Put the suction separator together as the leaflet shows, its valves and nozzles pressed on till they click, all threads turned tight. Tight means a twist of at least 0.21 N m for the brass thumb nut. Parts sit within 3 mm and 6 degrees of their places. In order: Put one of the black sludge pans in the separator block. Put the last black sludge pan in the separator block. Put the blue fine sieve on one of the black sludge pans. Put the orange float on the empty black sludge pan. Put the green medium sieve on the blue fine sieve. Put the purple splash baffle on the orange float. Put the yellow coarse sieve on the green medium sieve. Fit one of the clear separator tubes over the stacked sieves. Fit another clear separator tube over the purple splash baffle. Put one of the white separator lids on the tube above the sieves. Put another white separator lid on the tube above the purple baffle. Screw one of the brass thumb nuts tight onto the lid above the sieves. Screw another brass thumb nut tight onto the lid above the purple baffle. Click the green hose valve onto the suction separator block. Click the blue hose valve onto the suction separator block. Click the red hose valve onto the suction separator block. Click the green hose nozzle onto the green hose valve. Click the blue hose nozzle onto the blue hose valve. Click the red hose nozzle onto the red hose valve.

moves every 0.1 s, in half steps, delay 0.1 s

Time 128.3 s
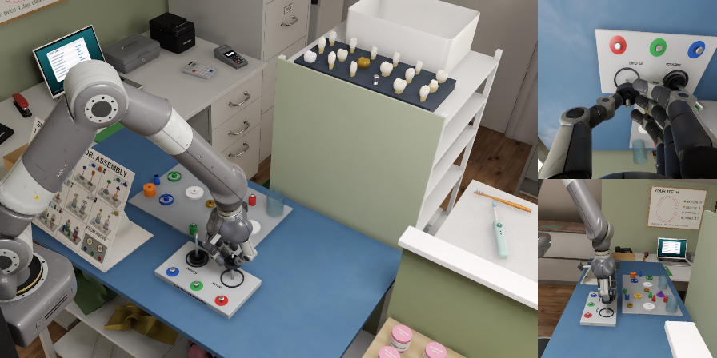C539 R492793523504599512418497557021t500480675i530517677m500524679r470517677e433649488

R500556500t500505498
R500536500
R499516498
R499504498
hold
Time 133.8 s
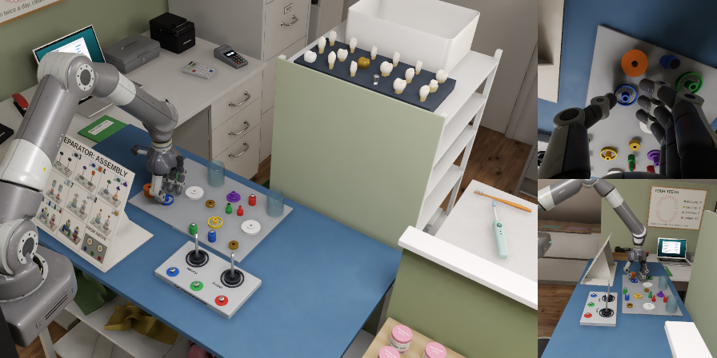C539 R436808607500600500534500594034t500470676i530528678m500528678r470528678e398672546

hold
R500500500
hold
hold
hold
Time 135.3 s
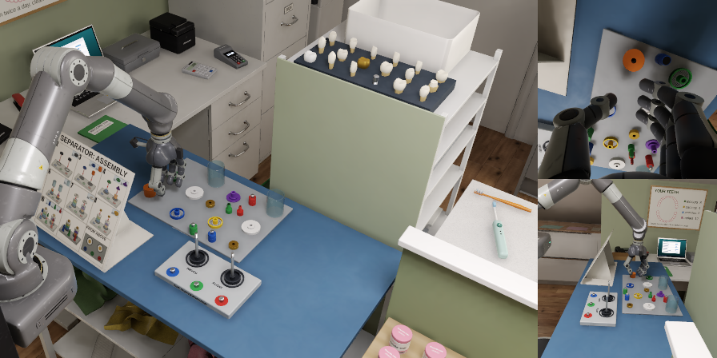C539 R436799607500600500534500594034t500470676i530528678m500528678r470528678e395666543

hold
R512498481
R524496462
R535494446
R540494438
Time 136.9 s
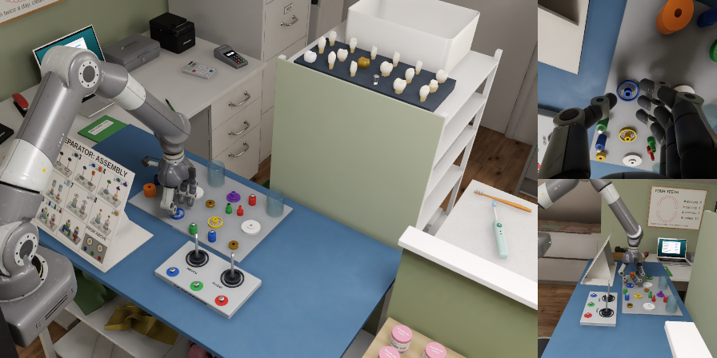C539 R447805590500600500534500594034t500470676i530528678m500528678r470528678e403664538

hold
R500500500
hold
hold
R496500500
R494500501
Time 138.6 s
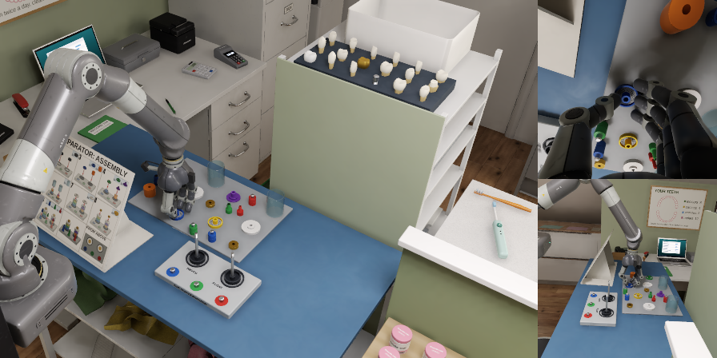C539 R446808590500600500534500594021t500478676i530517677m500522679r470517677e404665539

hold
R500498500
R500496500
R500496500
R503486493500496500500
R507468484500488500500
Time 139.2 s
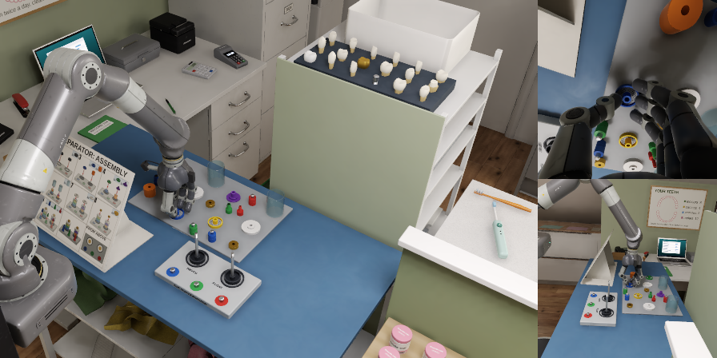C539 R446807590500600500533500594021t500479675i530516677m500523679r470516677e404664539

R514450466500474500500
R521442443501458502500
R529438428501446502500
R535440422501440502500
R534444421499440503500
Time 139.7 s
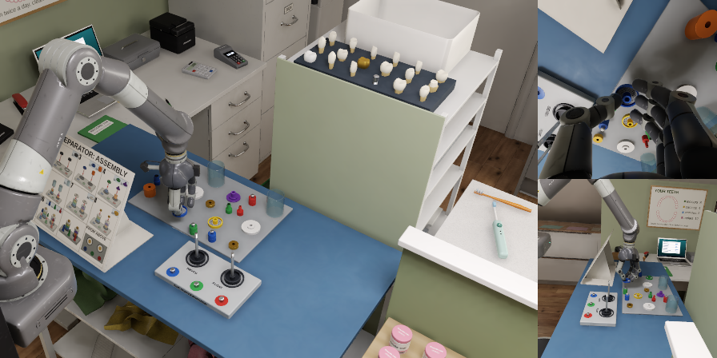C539 R452793577500600501498499600021t500479675i530516677m500523679r470516677e408651522

R532446419498440501500
R534446418500438500500
R534448418501438502500
R535452420501438502500
R534458421501438502500
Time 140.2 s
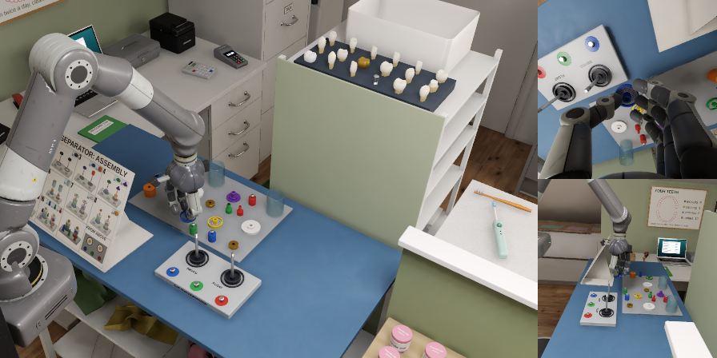C539 R460779556499600502447497585021t500479675i530516677m500523679r470516677e411642505

R527478434500448500500
R519504455500466500500
R510520478498482501500
R503518493
R502508499
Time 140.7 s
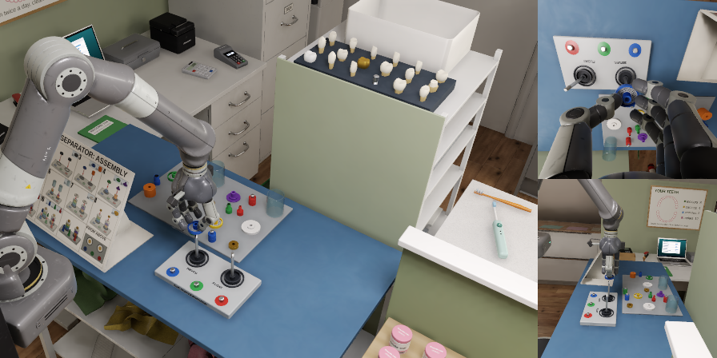C539 R466777541497600502418496557021t500479675i530516677m500523679r470516677e413639495

R500502500
hold
R500502500
hold
hold
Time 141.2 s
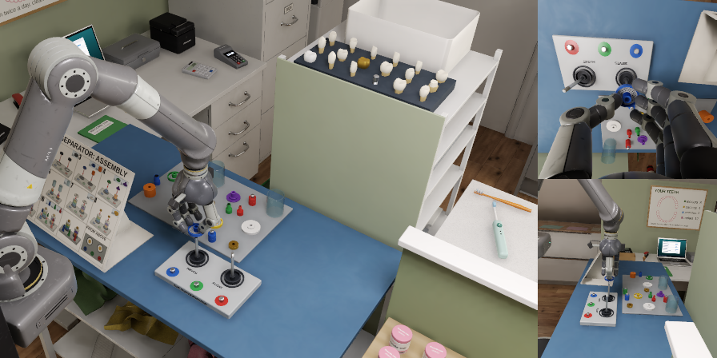C539 R466777541497600502418497557021t500479675i530516677m500523679r470516677e414639495

hold
R498506501
R498516501497500499500
R498524501
R499532503
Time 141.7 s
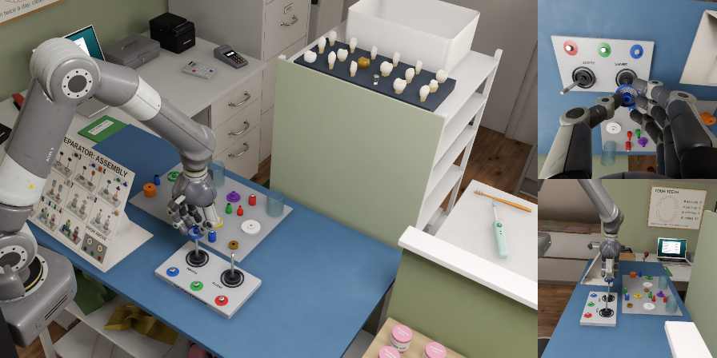C539 R466780541497600500418498557021t500479675i530516677m500523679r470516677e415640497

R500548500e521520522
R499564498e529526529
R500568500e534530528
R500564500e532530525
R500548500
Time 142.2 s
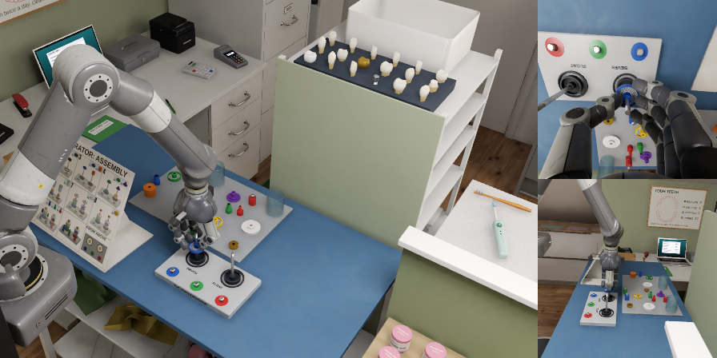C539 R466797541497600500418497557021t500479675i530516677m500524679r470516677e423648504

R500530500
R499514498
hold
R500500500
hold
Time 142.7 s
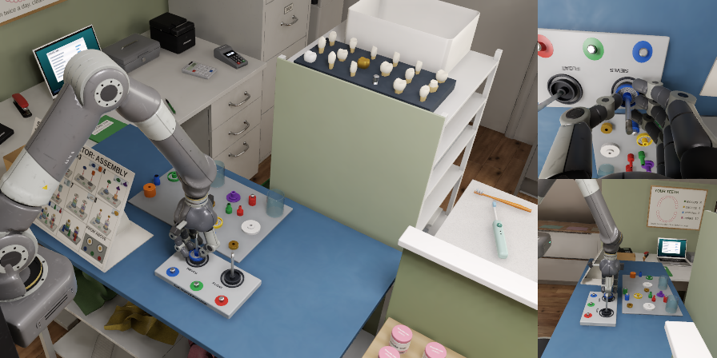C539 R466801541498600501418498557021t500479675i530516677m500524679r470516677e425650505

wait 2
Rt500501499i500504501m500497499r500504501
Rt500491500i500512501m500505499r500512501
Rt500485500i500517501m500510499r500517501
Rt500485501i500515501m500511500r500515501
hold
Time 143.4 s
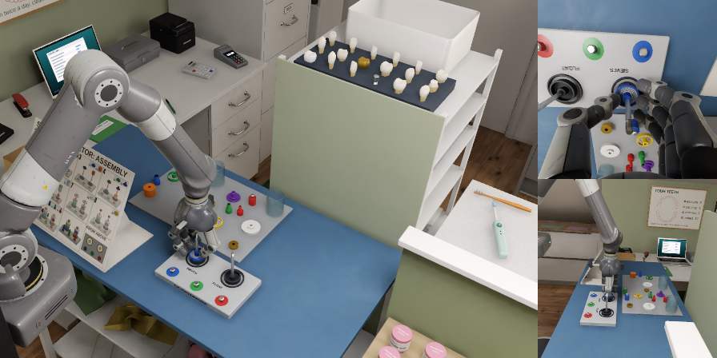C539 R466801541498600501418498557030t500473675i530526678m500527678r470526678e425650505

hold
Ri500501500m500501500r500501500
hold
hold
R500496500
R498476501
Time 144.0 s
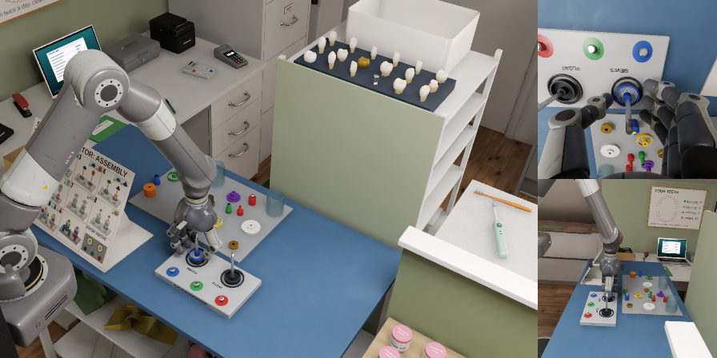C539 R466801541497600501418498557047t500464676i530534678m500534678r470534678e425650505

R498452501
R500424500
R498410501
R488412519
R476428541
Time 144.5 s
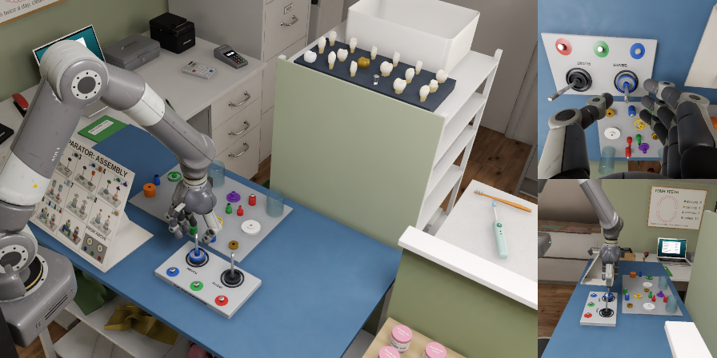C539 R466783542498600501418498557047t500464676i530534678m500534678r470534678e417642499

R462458564
R453486580
R448498588
R447498589499500498500
R446498587
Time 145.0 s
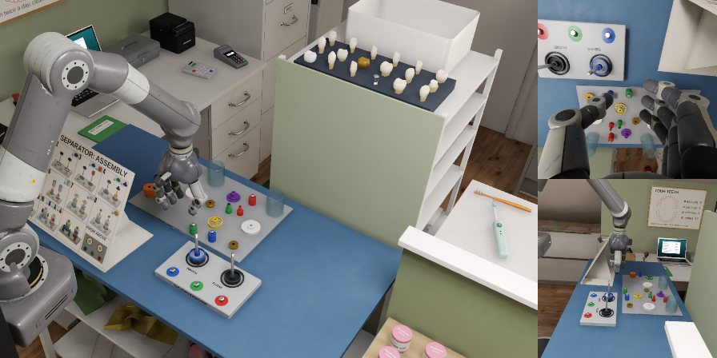C539 R454775562498600500418498557047t500464676i530534678m500534678r470534678e410640503

R446498587
R448498588
R448498588502500499500
R446498587
R446500587
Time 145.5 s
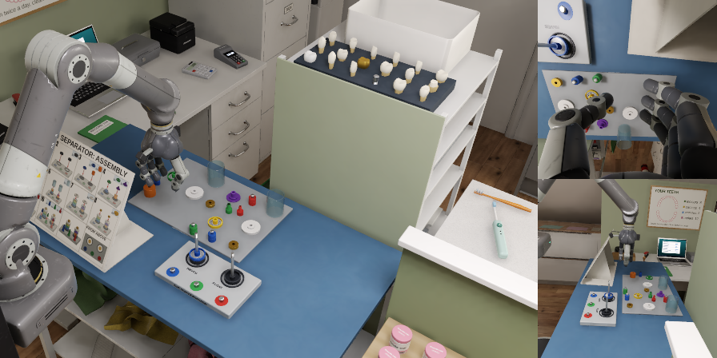C539 R438775588499600500418499557047t500464676i530534678m500534678r470534678e405646517

R447506586
R451518584e479536557
R454538578501500497500e481544561
R459558567e490550560
R471576548
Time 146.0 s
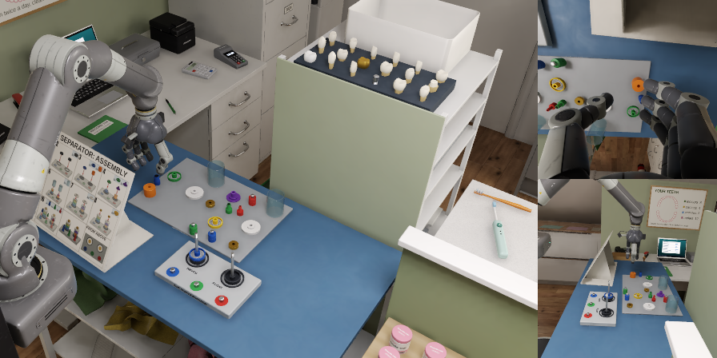C539 R424783610500600499418501557047t500464676i530534678m500534678r470534678e401657533

R485584528
R493572511
R496550505
R500524500
R502508499
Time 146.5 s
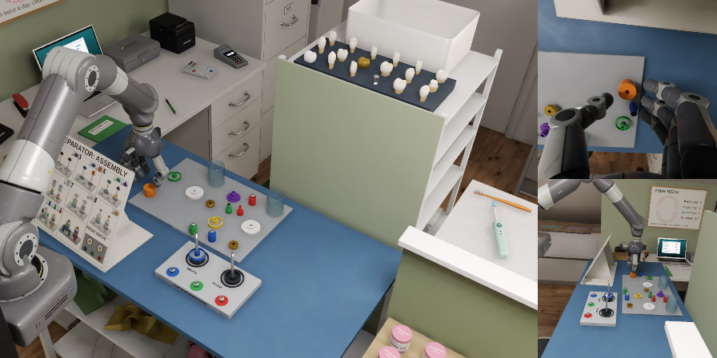C539 R422799615500600500418500557047t500464676i530534678m500534678r470534678e402667541

hold
hold
R499520498
R499540498
R500544500
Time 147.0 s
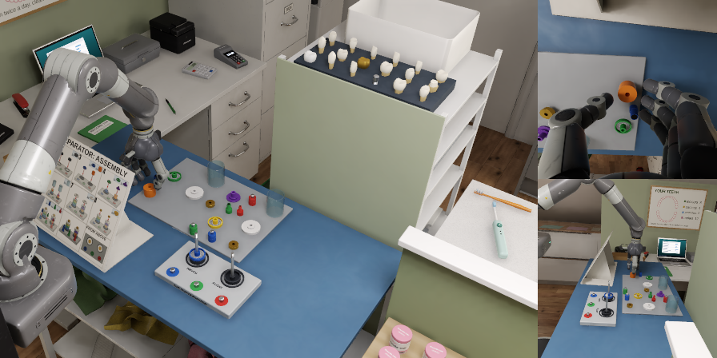C539 R422803614500600500418500557047t500464676i530534678m500534678r470534678e402669543

R500534500
R499518498
R499506498
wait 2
Rt500508500i500491500m500491500r500491500
Rt500502500i500499500m500498500r500499500
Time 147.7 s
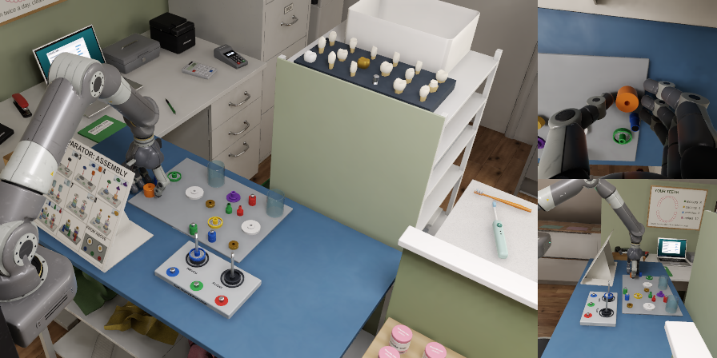C539 R422808614500600500418500557047t500464676i530534678m500534678r470534678e403671544

Rt500505499i500497499m500497499r500497499
Rt500505500i500495500m500494500r500495500
Ri500495500m500495500r500495500
Rt500504500i500496500m500495500r500496500
Rt500501500i500500499m500498500r500500499
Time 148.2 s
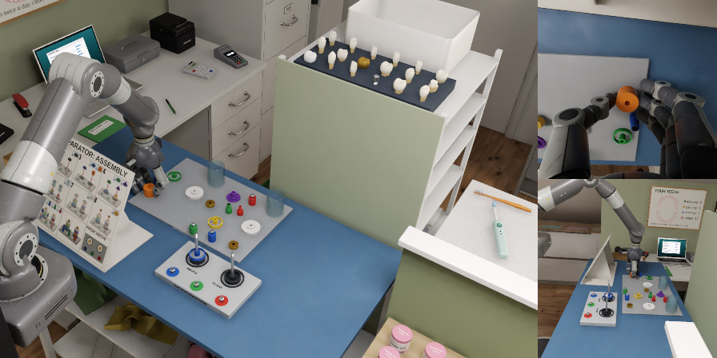C539 R422808614500600500418500557035t500470676i530527678m500528679r470527678e403671544

Rt500505498i500499499m500496498r500499499
Rt500508497i500497499m500494498r500497499
Rt500510497
R502488496i500497500m500492499r500497500
R506466491i500498500m500491498r500498500
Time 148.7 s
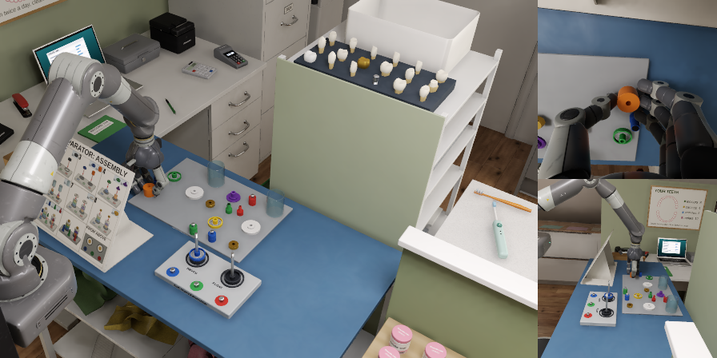C539 R422808614500600500418500557033t500473675i530524677m500529678r470524677e403671544

R519450477i500498500r500498500
R536444455i500498500m500488497r500498500
R552450435
R559464424499500503500
R561474420
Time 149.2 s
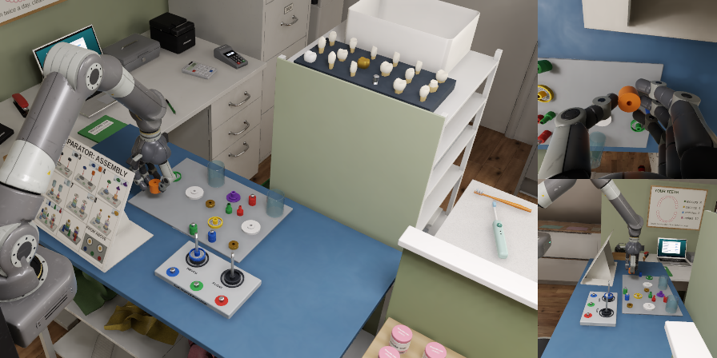C539 R432794601500600501418499557033t500474675i530521677m500530679r470521677e407659532

R561478420
R561478420
R561478420
R561478420
R561478420501500502500
